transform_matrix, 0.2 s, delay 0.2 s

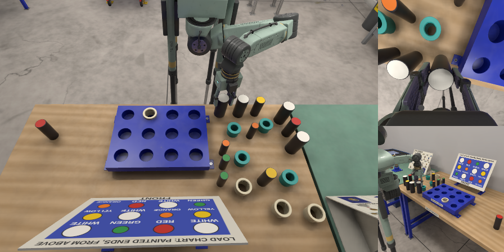R 533 88 120, 0 0 -100, 26 -96 0, 49. Base. Camera 1078 -81 770, -54 3 -84, 2 100 3
matrix: 0.965 0.264 -0.002 0.533 0.264 -0.965 0.003 0.088 -0.001 -0.003 -1.000 0.120; gripper: 0.049
base: 0.000 0.000 0.000

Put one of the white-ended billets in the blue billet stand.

matrix: 0.965 0.263 0.003 0.568 0.263 -0.965 0.004 0.024 0.004 -0.003 -1.000 0.185; gripper: 0.039
